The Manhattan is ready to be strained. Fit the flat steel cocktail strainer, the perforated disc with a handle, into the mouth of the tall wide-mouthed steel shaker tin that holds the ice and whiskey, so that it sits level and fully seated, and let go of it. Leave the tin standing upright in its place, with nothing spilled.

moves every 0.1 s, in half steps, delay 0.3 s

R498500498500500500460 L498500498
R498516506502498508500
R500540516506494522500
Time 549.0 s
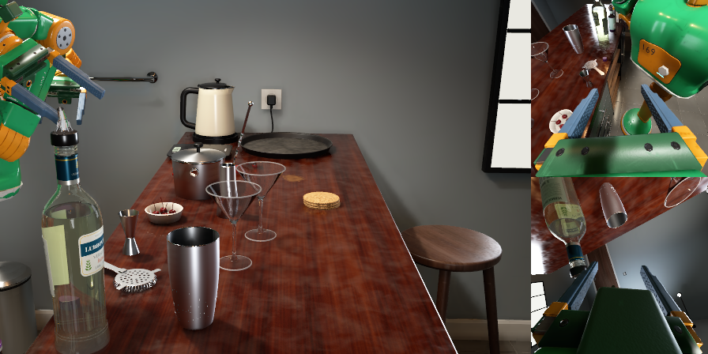C516 R432541494582554480545462581080e400516552 L383571609512552416402494482080e328559654

R503568532511490536500
R505592546517488548500e532524517
R503604556521488554500e530528523
R501602558521488552500 L498500500
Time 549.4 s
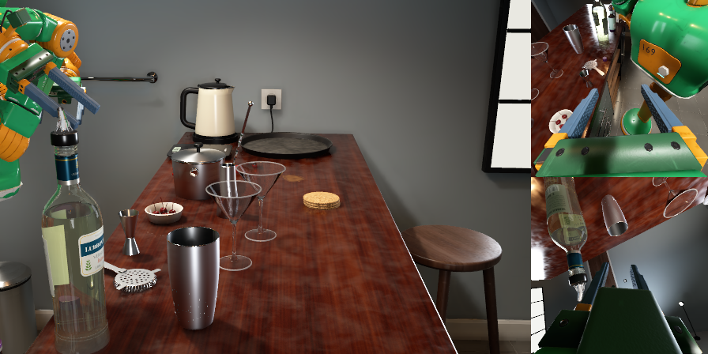C516 R432547496576563484546465581040e402517552 L383571609512552416402494482080e328559654

R497602560521490552500
R493600560521492550500
R493598558521494548500
R491598558521496546500e528544517
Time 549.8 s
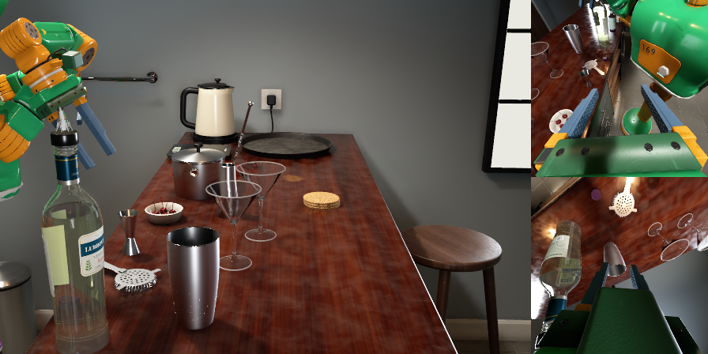C516 R434569508547588499552473581040e409523557 L383571609512552416402494482080e328559654

R491598556519496548500e524546516
R489594554517498548500
R489590550515498546500
R491584544513498542500e524550500
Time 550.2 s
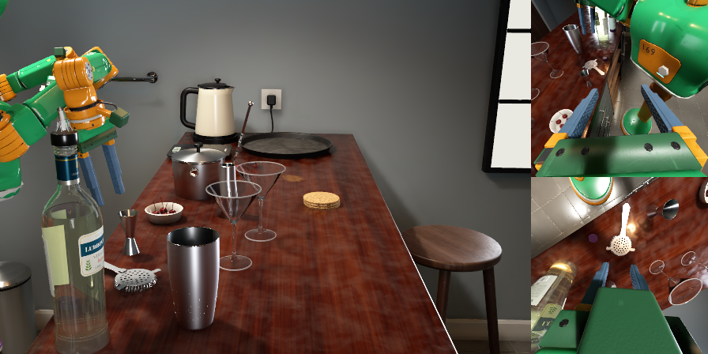C516 R433591521512598514558481580040e418534561 L383571609512552416402494482080e328559654

R491570538509500534500e516532494
R493554530507500526500
R496532518506500514500
R498512506
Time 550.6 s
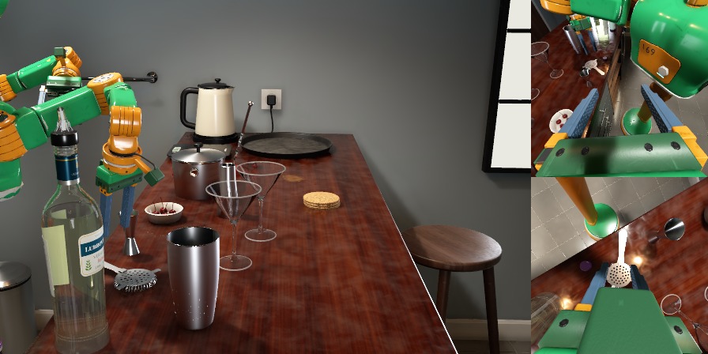C516 R431610531477594524561495579040e424546562 L383571609512552416402494482080e328559654

hold
hold
R498500500500500500500
hold
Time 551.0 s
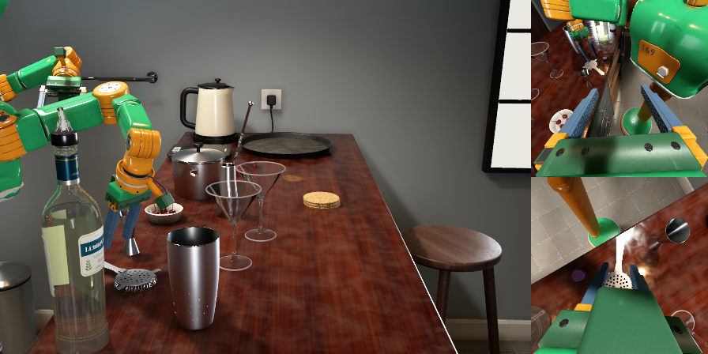C516 R431616534468591526561499579040e426551561 L383571609512552416402494482080e328559654

R496504500
R492520504
R488538508
R486550512500498500500
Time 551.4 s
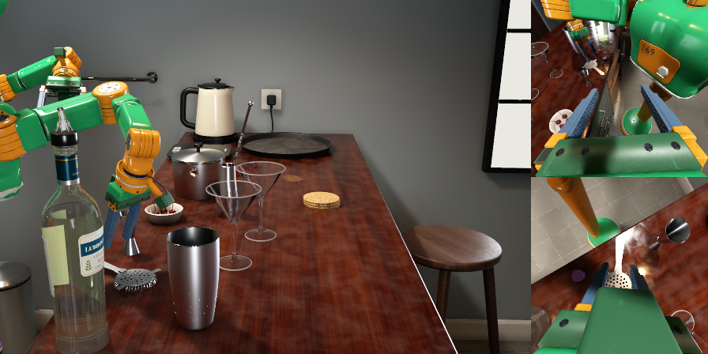C516 R431616534468591526561499579040e426551561 L383571609512552416402494482080e328560654

R486554512
R488548508
R490540506
R492528504
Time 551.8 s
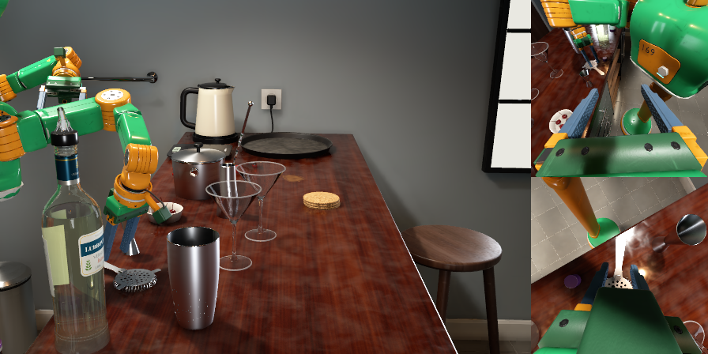C516 R428625536467591526560499580040e426555563 L383571609512552416402494482080e328560654

R494518502
hold
hold
hold
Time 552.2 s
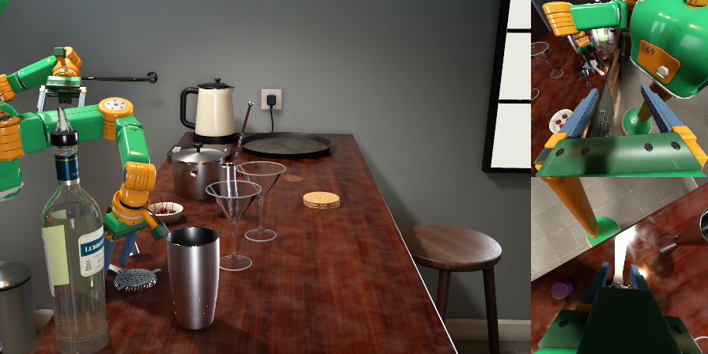C516 R427633537467591526560499580040e426560564 L383571609512552416402494482080e328559654

R498500500
hold
R496500500
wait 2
R498500498500500500460
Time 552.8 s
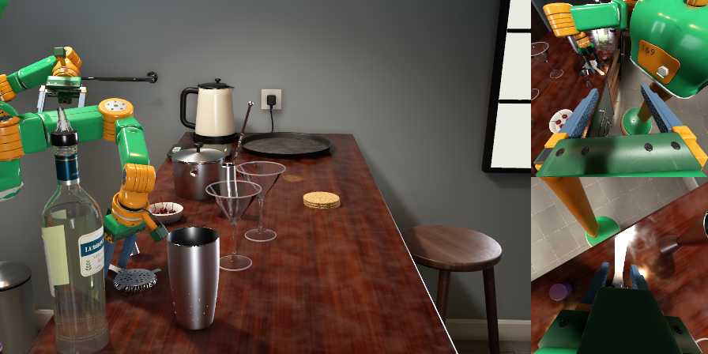C516 R427634538467591526560499580040e426560564 L383571609512552416402494482080e328560654

hold
hold
hold
hold
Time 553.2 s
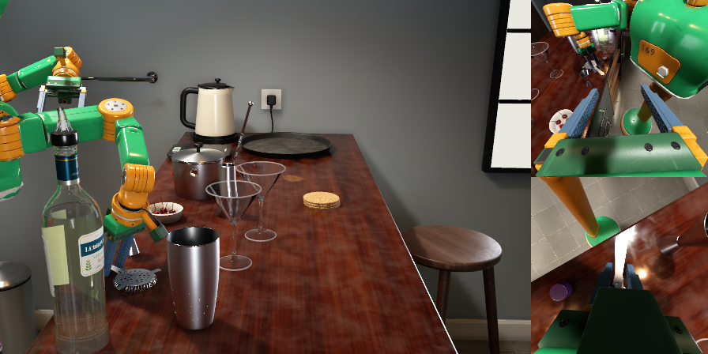C516 R426634537467591526560499580022e426560564 L383571609512552416402494482080e328560654

R498488498500502498500
R500472498500504498500
R510444494500514500500
R524416486500528502500
R538404479502542502500
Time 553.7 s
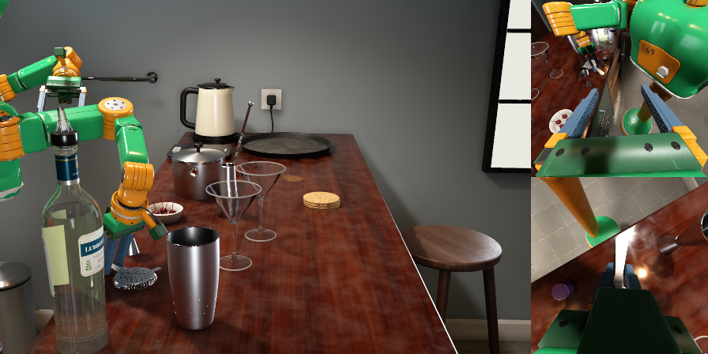C516 R427632537468591526561498579021e426560564 L383571609512552416402494482080e328560654

R551406473502554500500e507430446
R555416471500560500500e499420438
R557424469500564500500e491428440
R557432469500564500500e489444446
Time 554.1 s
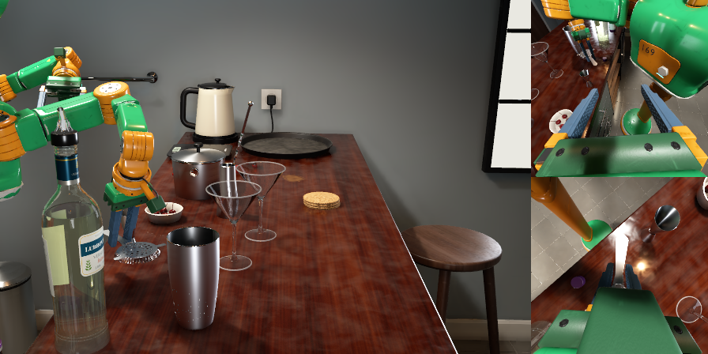C516 R433614534475591533578499562021e427551560 L383571609512552416402494482080e328560654

R557440469500566500500e489460454
R557448471500566498500e489468462
R555454471500566498500e489474470
R555460471500566498500
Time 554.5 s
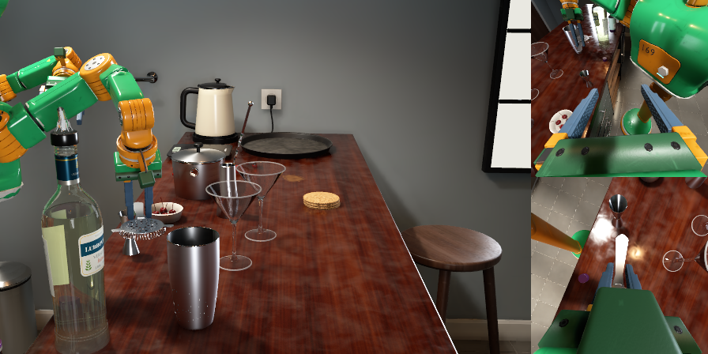C516 R446599527492591541598499521021e426536547 L383571609512552416402494482080e328560654

R553466471500566498500
R551472471500566500500
R551478471500566500500
R549486473498566498500
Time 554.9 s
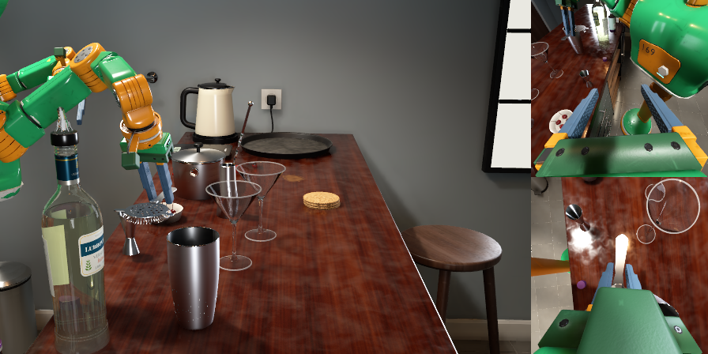C516 R457590522510591540598499479021e424531540 L383571609512552416402494482080e328559654

R549490473498566498500
R545494475500564498500
R540500477500558498500
R532504481498548498500
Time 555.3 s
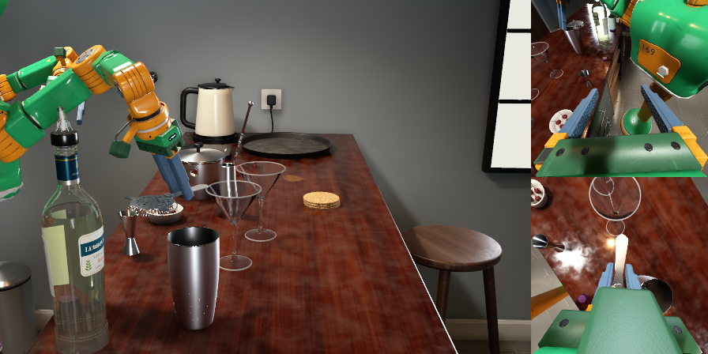C516 R468586516527591531577499436021e424532540 L383571609512552416402494482080e328559654

R524506486498538498500
R512504492500524498500
R504500496
hold
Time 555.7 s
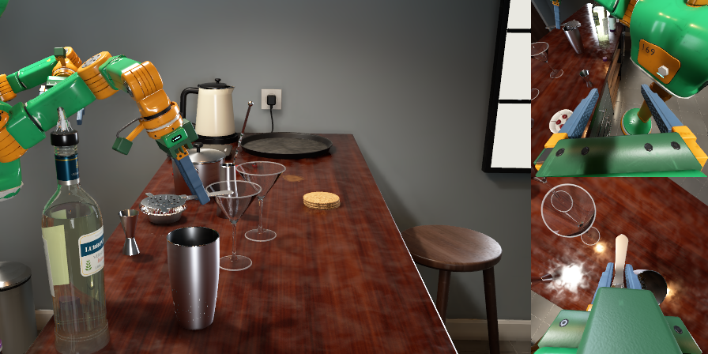C516 R477586511537591517544499410021e426535543 L383571609512552416402494482080e328559654

hold
hold
hold
hold
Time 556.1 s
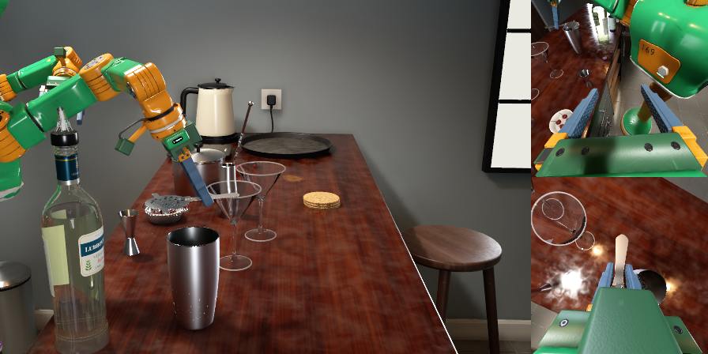C516 R479586510540591513535499406021e427536544 L383571609512552416402494482080e328559654

R496498502
hold
R494498500
hold
R496498500
R500498498
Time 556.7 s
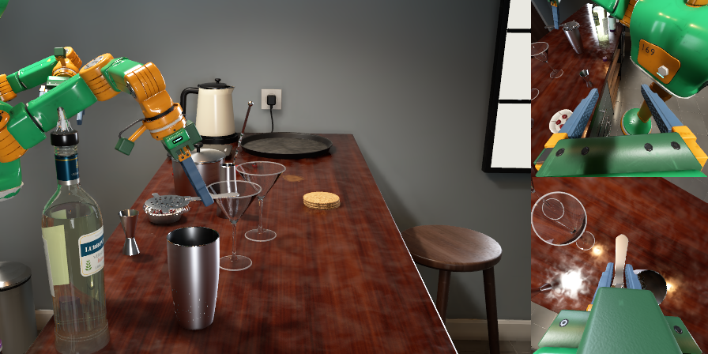C516 R479586511540591513535499406021e426536544 L383571609512552416402494482080e328559654

R508498486
R521498472500502498500
R533500457500502496500
R539500449500500494500
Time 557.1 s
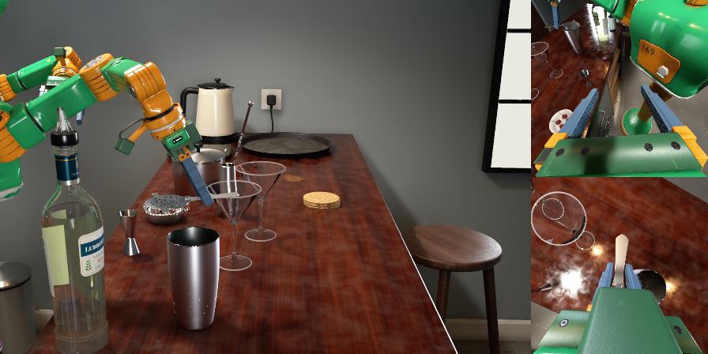C516 R479586510540591513535499406021e427536544 L383571609512552416402494482080e328559654

R539500449500500494500
R535502457500500494500
R523510472500502494500
R510516486
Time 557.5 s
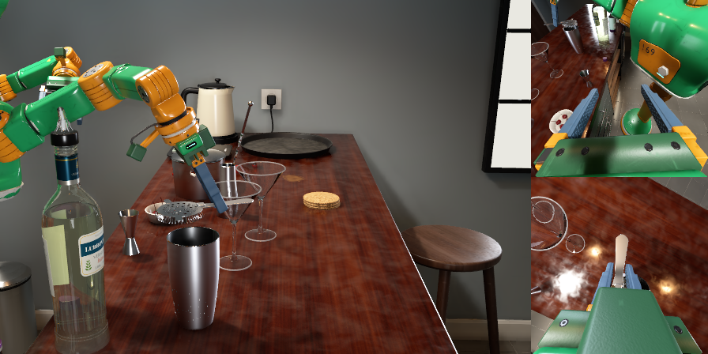C516 R487586501540590514535499406021e429538532 L383571609512552416402494482080e328559654

R502518496
R496520500
R494520500
R496518500
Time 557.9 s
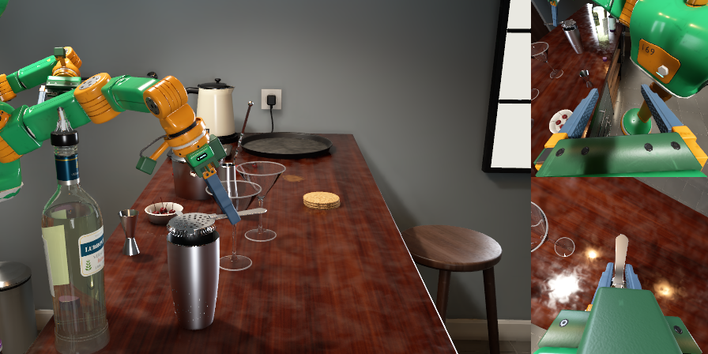C516 R492589496543589514534499406021e430542523 L383571609512552416402494482080e328560654

R496516500
R496514500
R496512500
R494512500
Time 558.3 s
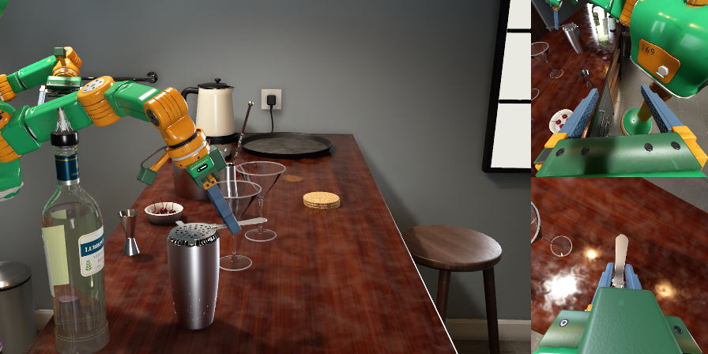C516 R492594496543589514534498406021e431544524 L383571609512552416402494482080e328559654

hold
hold
hold
R496506498500500502540
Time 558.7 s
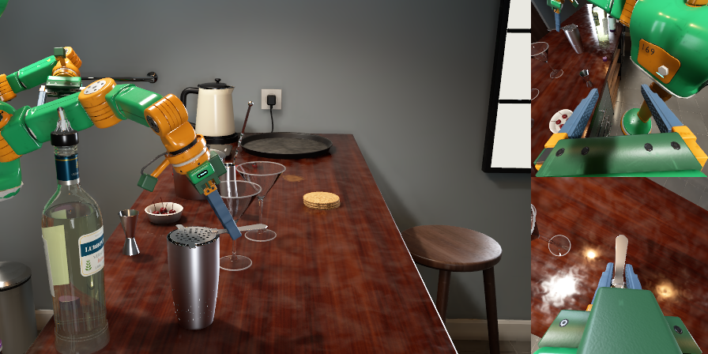C516 R492596496543589514534498406021e431545524 L383571609512552416402494482080e328559654

R496506500500500502540
R496506500500500500540
R496500500500500500535
R494496502
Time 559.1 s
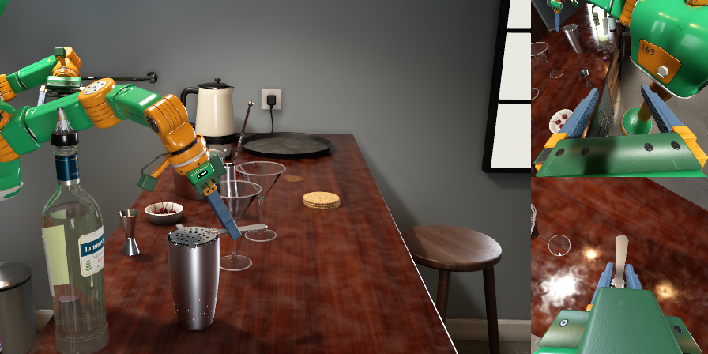C516 R492596496543589514534498406034e431545524 L383571609512552416402494482080e328559654

hold
R496494502
R494484498
R488470496
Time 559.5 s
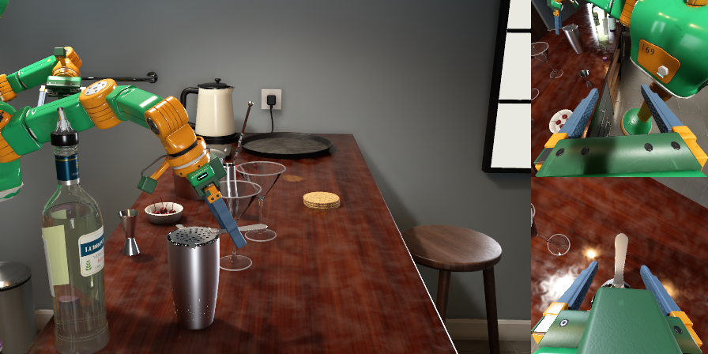C516 R492597496543589514534498406079e431545524 L383571609512552416402494482080e328559654

R482450496
R478436496
R478432496
R480436496
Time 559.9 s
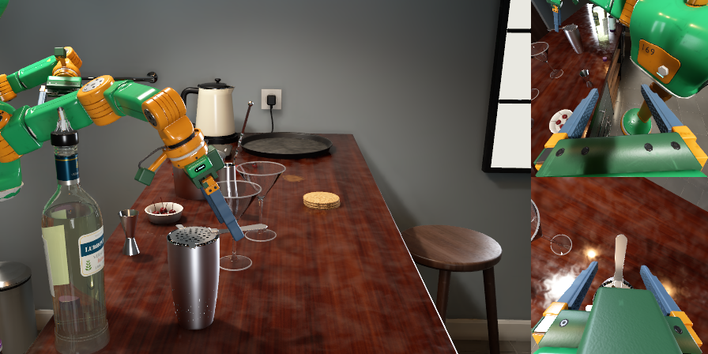C516 R490592495543589514534498406079e430543524 L383571609512552416402494482080e328559654

R482448496
R486460498
R490476498
hold
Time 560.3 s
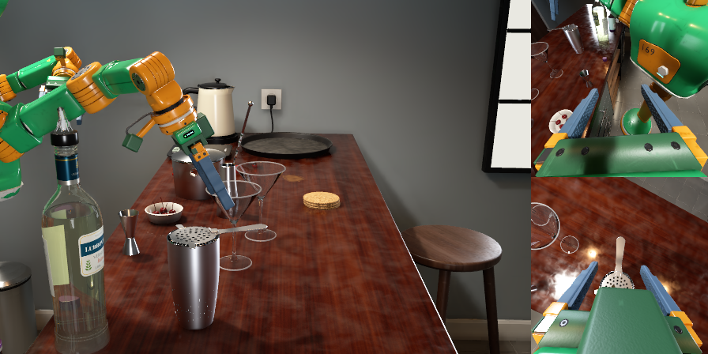C516 R486578494543589514534498406079e427537522 L383571609512552416402494483080e328559654

hold
hold
hold
hold
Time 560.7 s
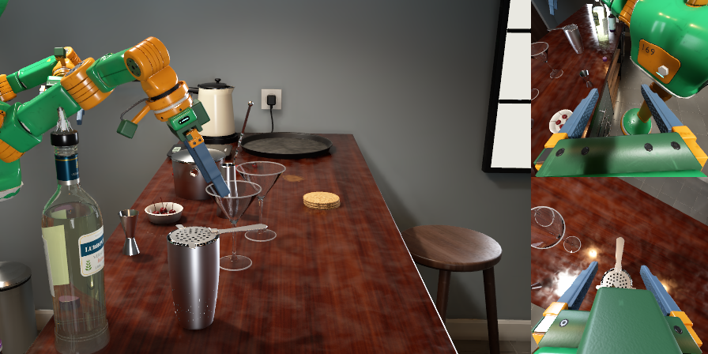C516 R485574494543589514534498406079e425535520 L383571609512552416402494482080e328559654

hold
hold
hold
hold
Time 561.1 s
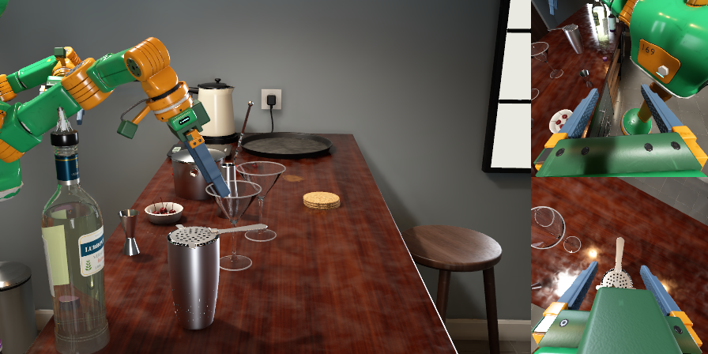C516 R485574494543589514534498406079e425535520 L383571609512552416402494482080e328559654

hold
hold
hold
hold
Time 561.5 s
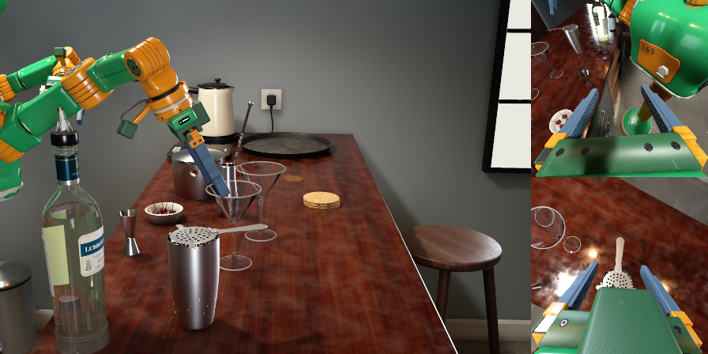C516 R485574494543589514534498406079e425535520 L383571609512552416402494482080e328559654

done
